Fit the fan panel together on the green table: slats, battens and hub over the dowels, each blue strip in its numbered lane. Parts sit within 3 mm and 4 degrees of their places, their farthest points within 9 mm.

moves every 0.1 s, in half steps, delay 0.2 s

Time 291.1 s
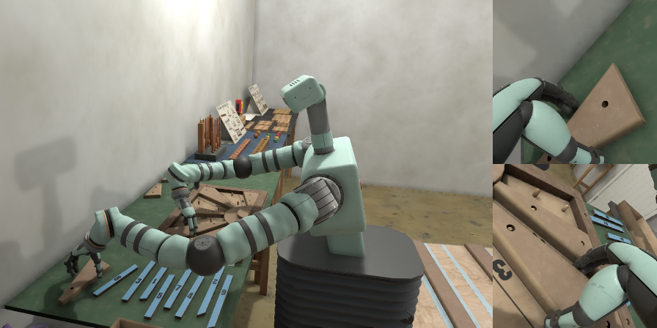C519 R456656518499600500548500412064t513501604i518577605m503579605e501617580 L394657456500600500598500480061t513498605i518425605m503424606e484614419

R504446522500534500500t500499500i500499500m500499500 Lt500496500m500505500
R503466534500552500500t500501500m500497500 Lt500501500i500499500m500505500
R503480538500560500500m500496500 Lt500494500i500503500m500501500
R505488538498560500500t499502500 L504492502t500486499i500509500m500502500
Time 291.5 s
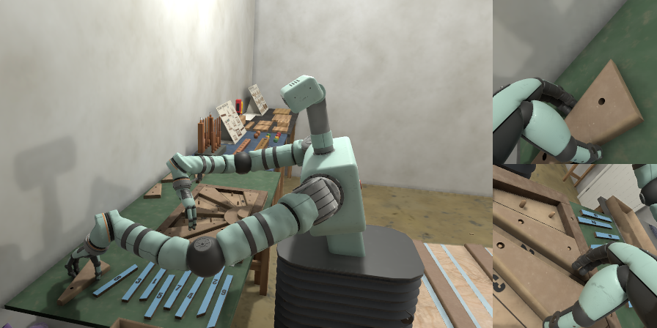C519 R456647520499600500535501406069t513499604i518579605m503581605e502614586 L394659456500600500598500480053t513493605i518428605m504428605e484615419

R505494538498560500500 L504482500t501478497i500514499m500505499
R503498538500560498500 L502468500t501480497
R503498538500560498500 L502456502t502479497i499516498m500508499
R503498538500560500500 L504448502i499517498
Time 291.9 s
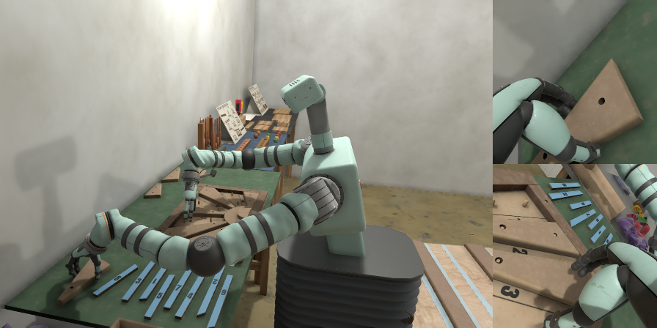C519 R457644528499600501489500401065t513501604i518578605m503578605e508615602 L394657456500600500598500480050t513491605i518428605m504429605e484614419

R503498536498560500500 L504446502t502480497
R505498534498558500500 L502450502t501481497i500514499m500506499
R505496534500558500500 L502468500t501483498i500513499
R503496534500556500500 Lt501484498i500512499m500505499
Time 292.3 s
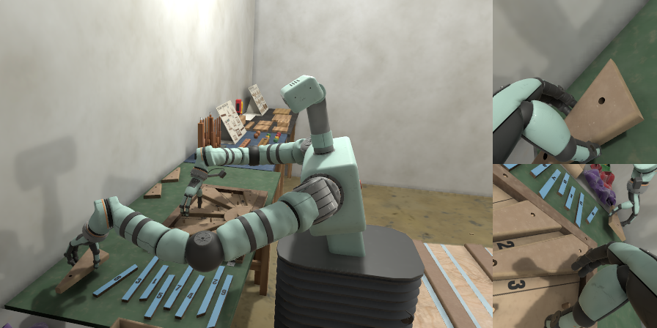C519 R457645537499600500441500420064t512501604i518578605m503578605e516613614 L394646456500600500598500480049t513491605i517429605m503431605e483609418

R502496528500546500500e509500511 Lt501485498
R504496522500536500500 Lt501486498i500511499
R503498512500520500500 Lm500504499
hold
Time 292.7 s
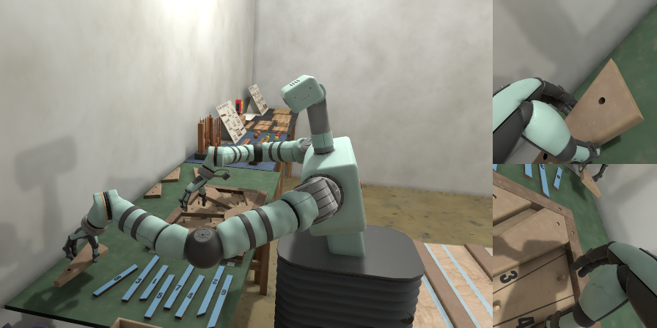C519 R457644544499600501416500445064t512501604i518578605m503578605e518612617 L394644456500600500598500480049t513491605i518429605m503431605e483608418

hold
R502496500
hold
B500496500
B500490500
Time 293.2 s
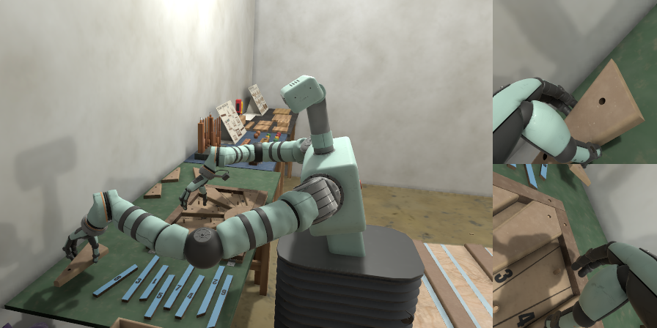C519 R457644545500600501412500453064t512501604i518578605m503578605e518612618 L394644456500600500598500480049t513492604i518429605m503431605e483608418

B500482500
L505492508 B500475500
B500468500
B500461499
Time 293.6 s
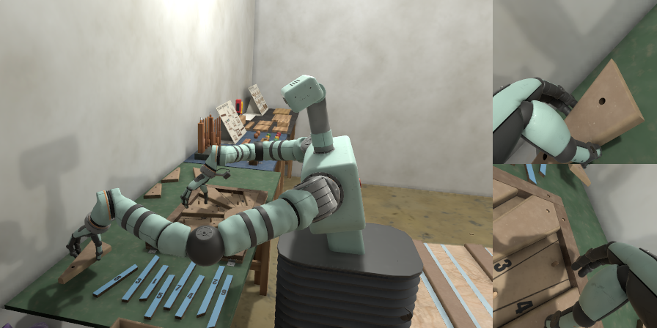C519 R458644550500600501412500453064t512501604i518578605m503578605e519612622 L395644461500600500598500480049t513492604i518429605m503431605e484608422

B500455499
B500450500
B500446500
B500441499
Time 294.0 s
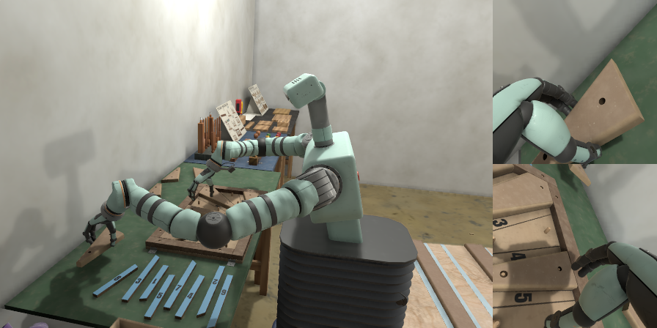C519 R462644568500600501412500453064t512501604i518578605m503578605e523612639 L399644479500600500598500480049t513492604i518429605m503431605e487608439

B500437499
B500434500
B500432500
B500431499
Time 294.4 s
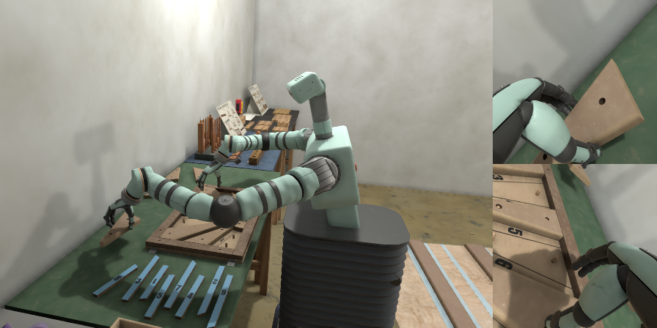C519 R468644595500600501412500453064t512501604i518578605m503578605e528612664 L404644506500600500598500480049t513492604i518429605m503431605e492608464

B500430499
B500429499
B500430499
B500433500
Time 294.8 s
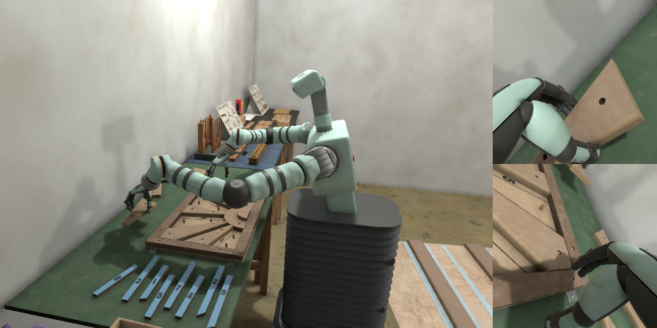C519 R474644626500600501412500453064t512501604i518578605m503578605e535612694 L410644537500600500598500479049t513492604i518429605m503431605e499608495

B500436500
B500439499
B500442499
B500447500
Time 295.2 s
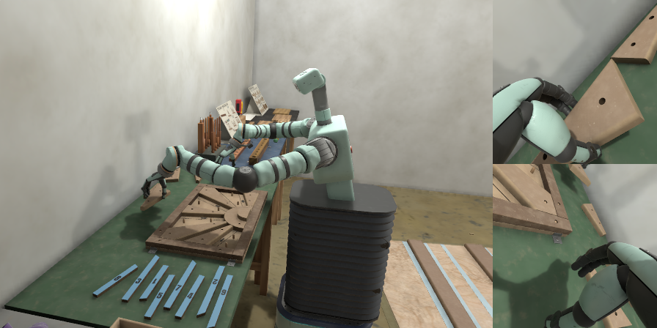C519 R481644658500600501412500453064t512501604i518578605m503578605e543612730 L417644570500600500598500479049t513492604i518429605m503431605e506608531

B500452500
B500458499
B500464499
B500470500
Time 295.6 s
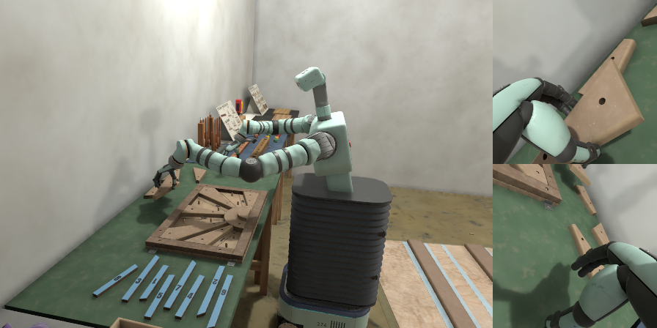C519 R486644680500600500412500453064t512501604i518578605m503578605e547612752 L422644592500600500598500479049t513492604i518429605m503431605e510608553

B500477500
B500485500
B500492500
hold
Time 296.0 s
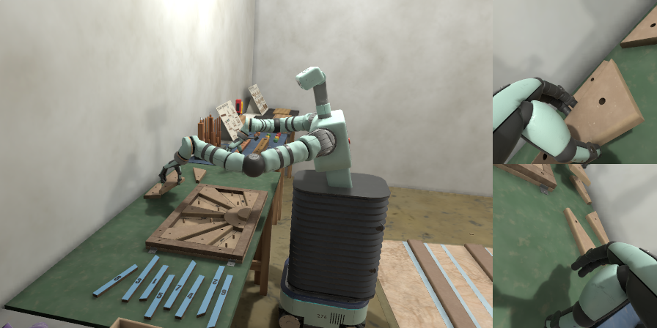C519 R488644691499600500412500453064t512501604i518578605m503578605e550612762 L424644602500600500598500479049t513492604i518429605m503431605e513608563

hold
hold
hold
hold
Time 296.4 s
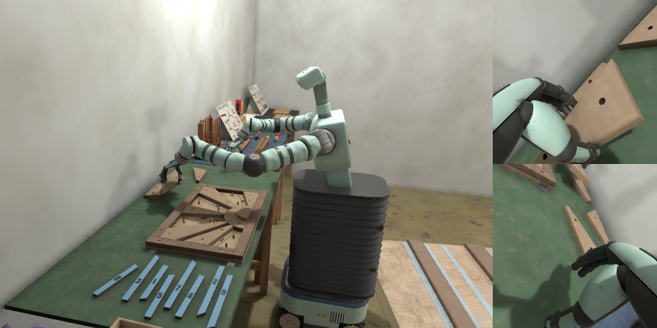C519 R488644691500600501412500453064t512501604i518578605m503578605e550612763 L424644602500600500598500479049t513492604i518429605m503431605e513608564

L511496489500488500500
L520496472500474500500
L524494458500464500500
L530496449500456500500
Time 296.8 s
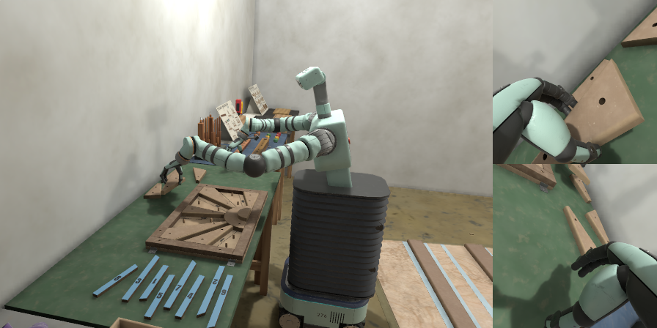C519 R488644691500600501412500453064t512501604i518578605m503578605e550612763 L426644599500600500599500489049t513492604i518429605m503431605e514608561

L533496445500452500500
L533496443500448500500
L535494439498446500500
L537494438498444500500
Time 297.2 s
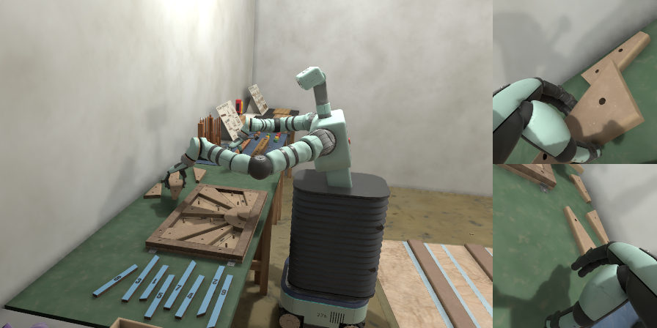C519 R488644691500600501412500453064t512501604i518578605m503578605e550612763 L431644588500600501598500520049t513492604i518429605m503431605e518607555

L537496437500442500500
L537496437500442498500
L537496437500444498500
L537496437498444498500
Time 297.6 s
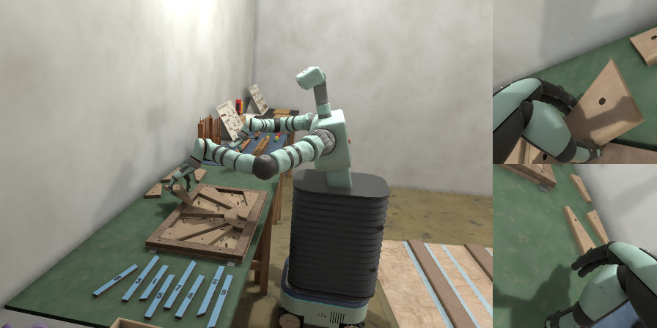C519 R488644691500600501412500453064t512501604i518578605m503578605e550612763 L439644574499600500580500559049t513492604i518429605m503431605e522605549

L537496437498442498500
L537494437500442500500
L539496438500444500500
L539498438500442498500
